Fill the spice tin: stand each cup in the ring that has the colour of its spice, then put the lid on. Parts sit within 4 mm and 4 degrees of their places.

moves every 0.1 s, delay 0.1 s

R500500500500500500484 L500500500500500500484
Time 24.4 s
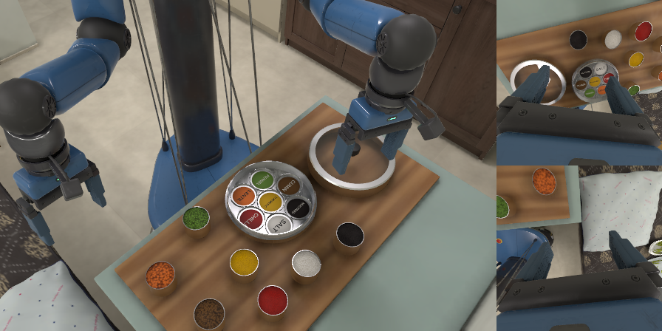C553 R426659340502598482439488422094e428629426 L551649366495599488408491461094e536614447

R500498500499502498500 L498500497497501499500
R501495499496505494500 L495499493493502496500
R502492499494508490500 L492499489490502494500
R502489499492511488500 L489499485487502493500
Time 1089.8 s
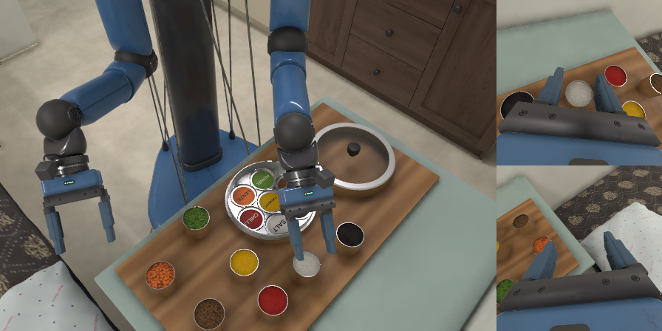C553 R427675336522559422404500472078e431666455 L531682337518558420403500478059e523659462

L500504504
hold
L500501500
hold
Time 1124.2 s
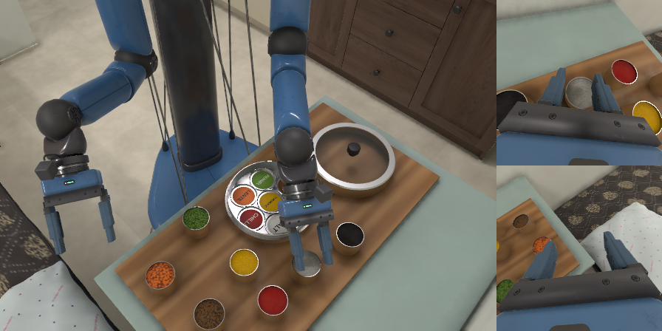C553 R427675336522559422404500472078e431666455 L532691335518558420402500478045e523659461

L499484501500500500533
L499478504
L498478507
L498489508
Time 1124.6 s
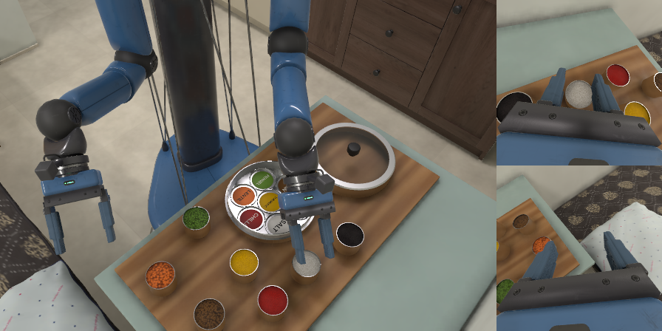C553 R427675336522559422404500472078e431666455 L532684336518558420402500478052e523659462

L499501506
L500504503
L500502501
hold
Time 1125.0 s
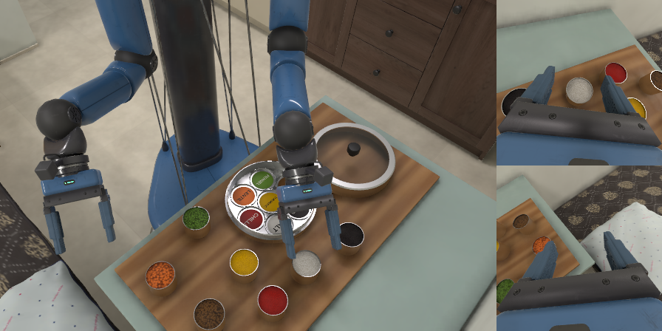C553 R427675336522559422404500472078e431666455 L531683338518558420402500478078e523660464

hold
L501506498
L501512495
L501514493
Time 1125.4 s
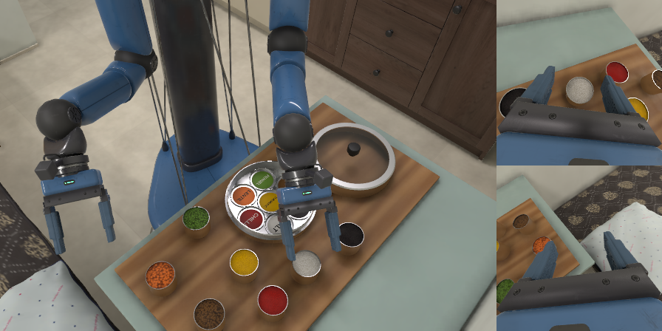C553 R427675336522559422404500472078e431666455 L531686337518558420402500478078e523660464

L501513494
L501509496
L501505498500500500467
L500503499
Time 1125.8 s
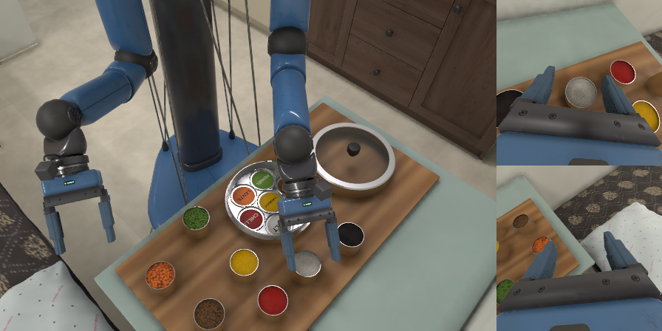C553 R427675336522559422404500472078e431666455 L532690335518558420402500478078e523659462

L500502499
hold
hold
hold
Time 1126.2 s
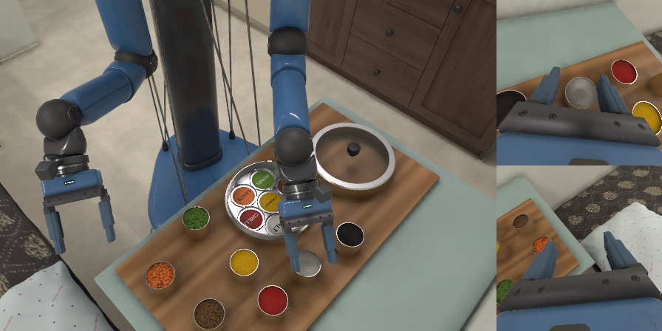C553 R427675336522559422404500472078e431666455 L532691334518558420402500478055e523659461

hold
hold
hold
L500492501
L500484501500500500533
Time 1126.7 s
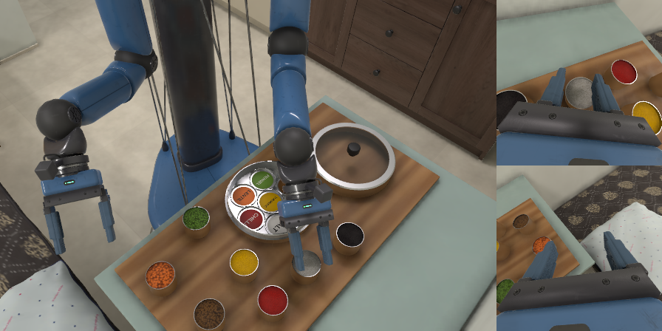C553 R427675336522559422404500472078e431666455 L532691335518558420402500478045e523659461

L499479504
L498478507
L498489508
L499501506
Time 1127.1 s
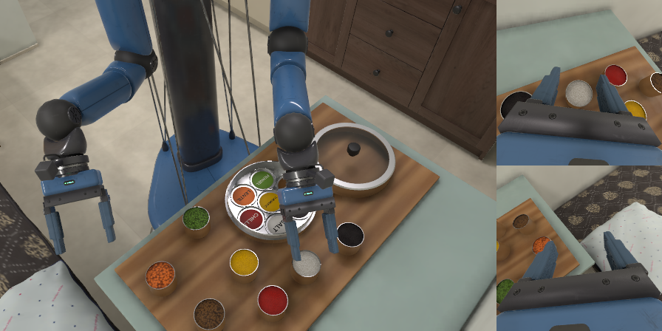C553 R427675336522559422404500472078e431666455 L531682337518558420402500478069e523659462

L500504504
L500502501
hold
hold
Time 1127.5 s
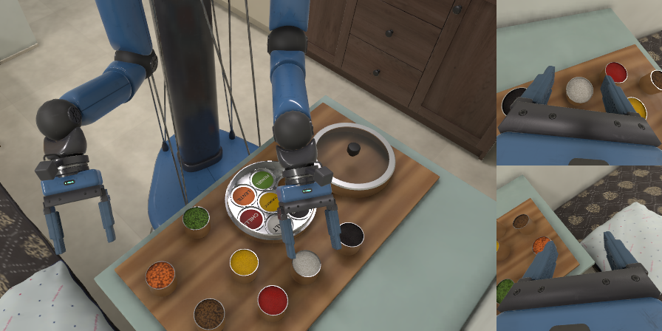C553 R427675336522559422404500472078e431666455 L531684338518558420402500478078e523660464

L501506498
L501512495
L501514493
L501512494
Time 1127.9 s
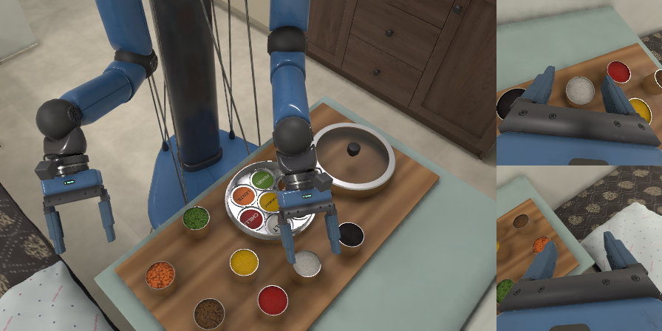C553 R427675336522559422404500472078e431666455 L531687336518558420402500478078e523660463

L501509496
L501506497500500500467
L500503499
L500502500
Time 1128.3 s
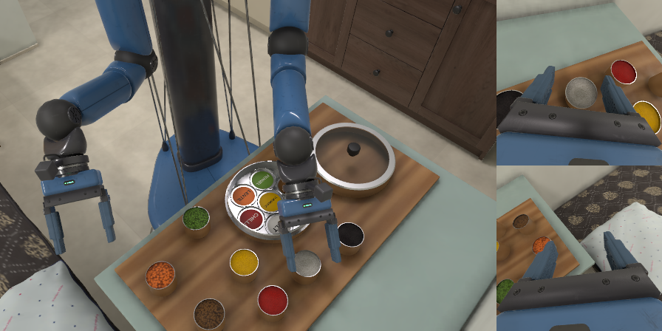C553 R427675336522559422404500472078e431666455 L532691335518558420402500478078e523659461

L500501500
hold
hold
hold
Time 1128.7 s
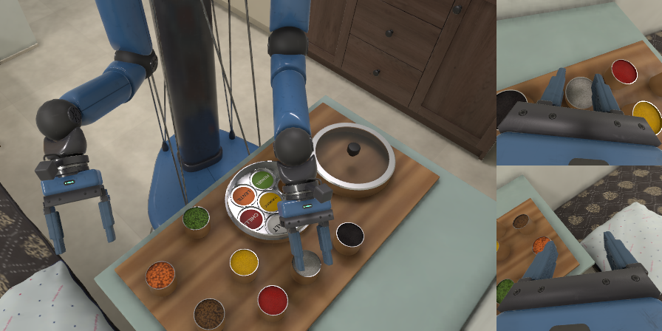C553 R427675336522559422404500472078e431666455 L532691335518558420402500478045e523659461

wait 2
L500492500
L500484501500500500533
L499478504
L498478508
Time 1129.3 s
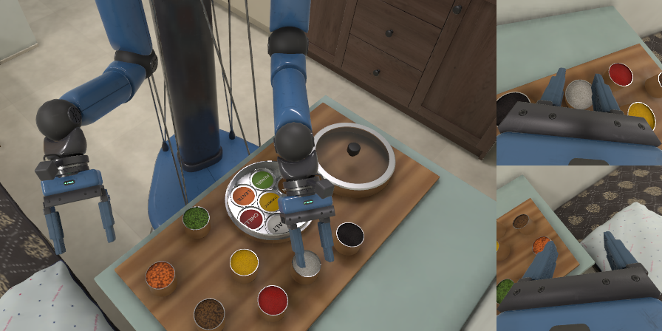C553 R427675336522559422404500472078e431666455 L532687335518558420402500478045e523659461

L498489508
L499501506
L500504503
L500502501
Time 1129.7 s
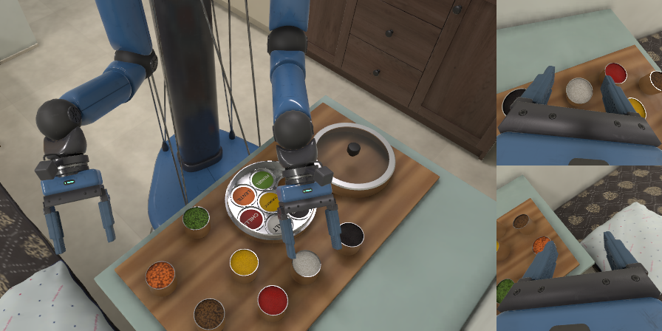C553 R427675336522559422404500472078e431666455 L531683338518558420402500478078e523660464

hold
hold
L500506497
L501512495
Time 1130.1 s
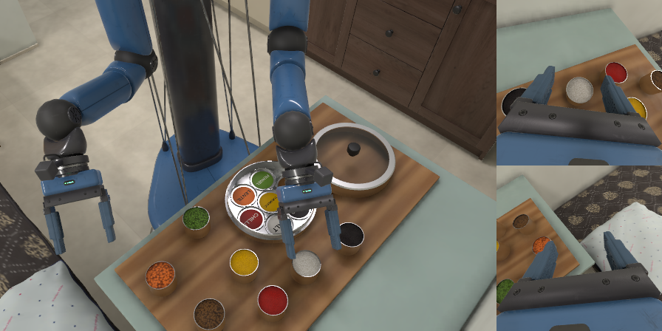C553 R427675336522559422404500472078e431666455 L531684338518558420402500478078e523660464

L502514494
L502513494
L501509496
L500505497500500500467
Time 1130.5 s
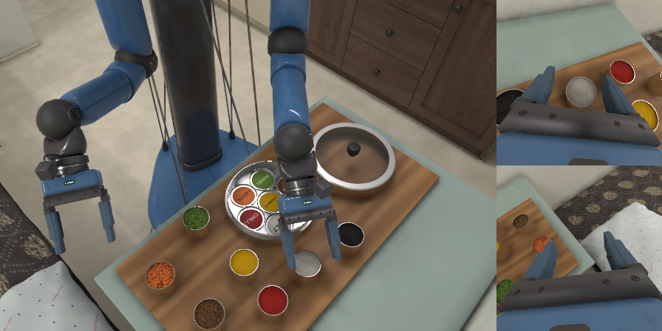C553 R427675336522559422404500472078e431666455 L532690335518558420402500478078e523659462

L500503499
L500502499
hold
hold
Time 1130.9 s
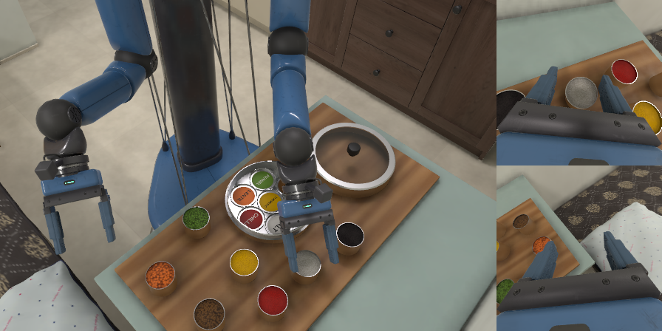C553 R427675336522559422404500472078e431666455 L532691334518558420402500478063e523659461

hold
hold
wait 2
L500492501
L500484501500500500533
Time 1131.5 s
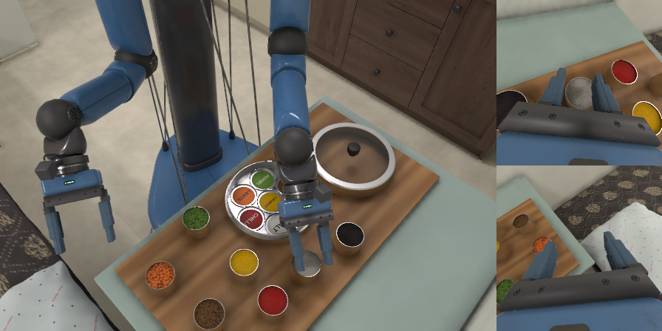C553 R427675336522559422404500472078e431666455 L532691334518558420402500478045e523659461

L499479504
L498478507
L498489508
L499501506
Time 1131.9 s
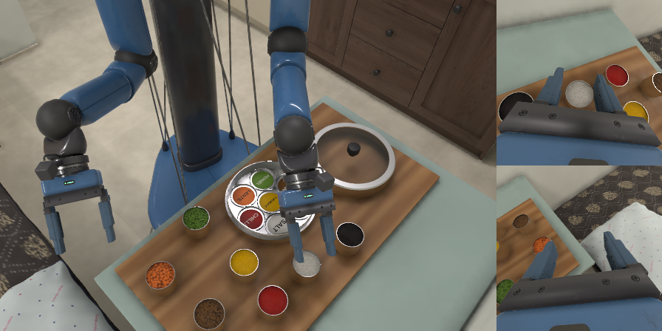C553 R427675336522559422404500472078e431666455 L531683336518558420402500478059e523659462

L500504503
L500502501
hold
hold
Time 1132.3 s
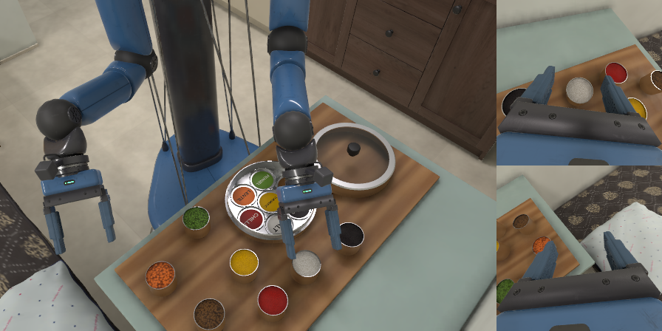C553 R427675336522559422404500472078e431666455 L531684338518558420402500478078e523660464

L500506498
L501512495
L502513494
L502512494
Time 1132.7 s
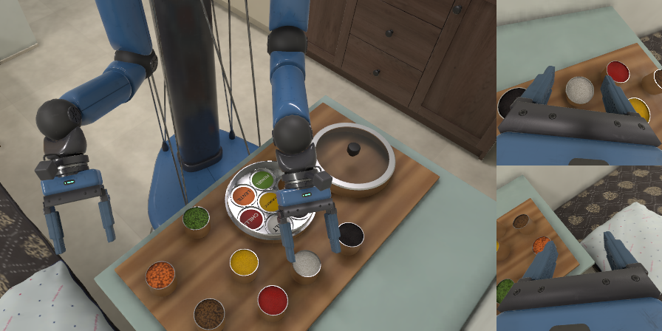C553 R427675336522559422404500472078e431666455 L531686337518558421402500478078e523659463

L501509496
L500506497500500500467
L500504499
hold
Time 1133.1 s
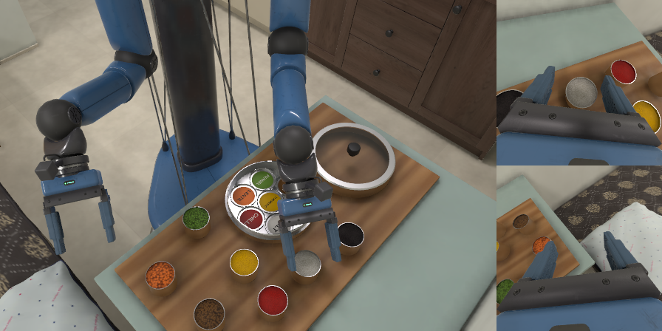C553 R427675336522559422404500472078e431666455 L532691335518558421402500478078e523659461

L500500500
hold
hold
L500500500
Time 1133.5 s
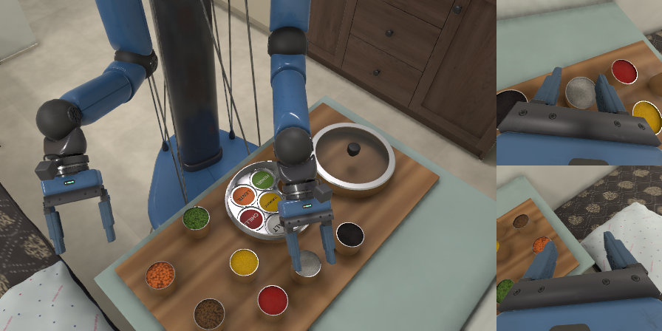C553 R427675336522559422404500472078e431666455 L532691335518558421402500478050e523659461

hold
hold
L500492500
L500484501500500500533
L499478504
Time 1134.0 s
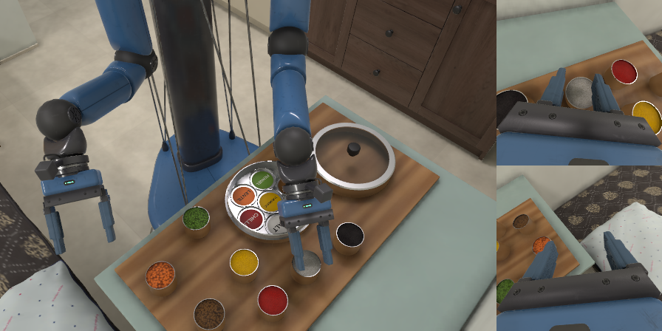C553 R427675336522559422404500472078e431666455 L532690335518558421402500478045e523659461

L498478508
L498489508
L499501506
L500504503
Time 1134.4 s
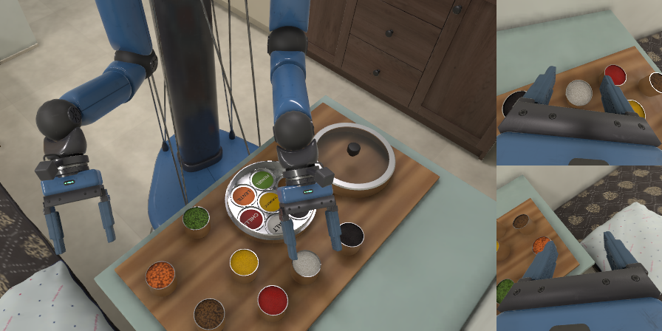C553 R427675336522559422404500472078e431666455 L531682337518558420402500478075e523659463

L500502501
hold
hold
L500506497
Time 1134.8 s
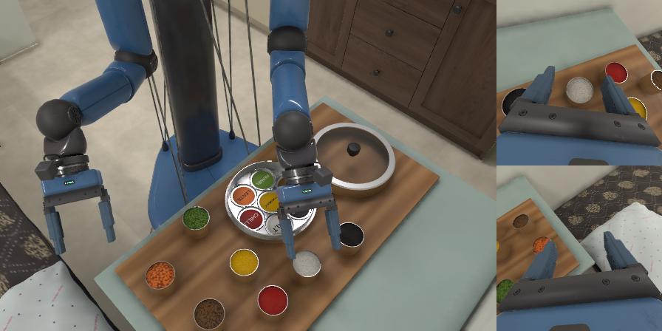C553 R427675336522559422404500472078e431666455 L531684338518558421402500478078e523660464

L501513495
L502514494
L502512494
L501509496
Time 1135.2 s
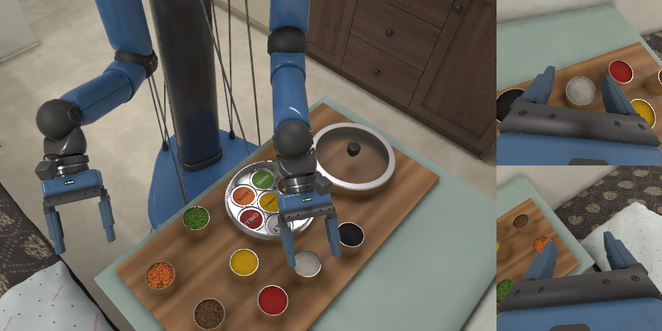C553 R427675336522559422404500472078e431666455 L532689336518558421402501478078e523659463

L500506498499500500467
L500503499
L500502499
hold
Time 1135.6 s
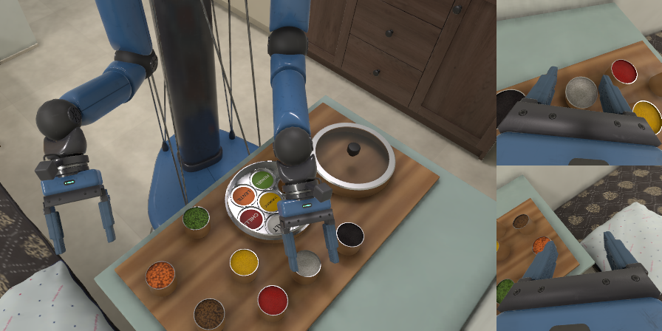C553 R427675336522559422404500472078e431666455 L532691335518557420402500478063e523659462

hold
hold
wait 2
L500492501
L499484501500500500533
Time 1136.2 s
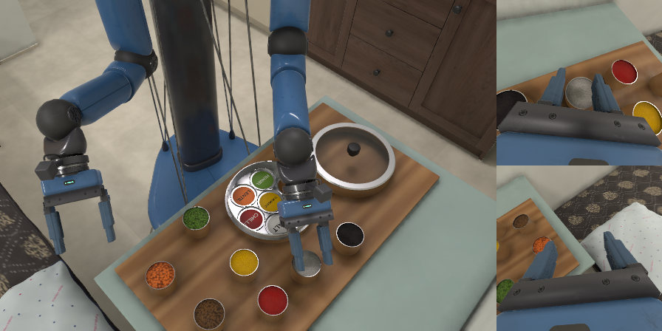C553 R427675336522559422404500472078e431666455 L532691334518557420402500478045e523659461

L499478504
L498478507
L498489508
L499501506
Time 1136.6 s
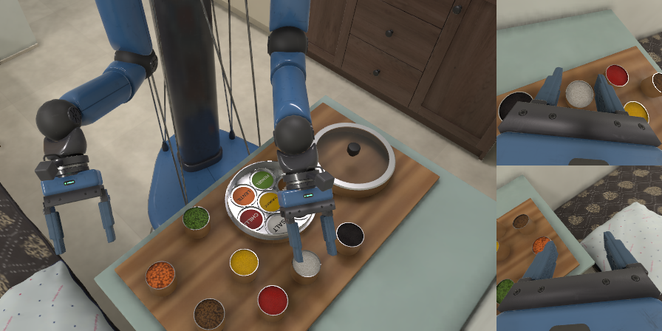C553 R427675336522559422404500472078e431666455 L531683336518557420402500478062e523659463

L500504503
L500502501
hold
hold
